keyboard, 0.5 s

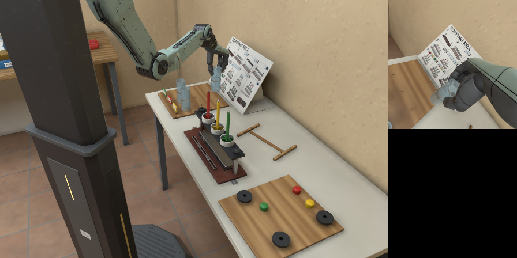R 101 683 1476, 0 100 1, 69 -1 72, 43, tips 19 24 149, 32 86 150, 8 86 150, -13 50 70. Base. Camera 898, -1 58 82, 100 2 0

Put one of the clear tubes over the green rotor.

> d4 r60 s96 e5 x15 thumb 0 1 0 ring 0 1 -1
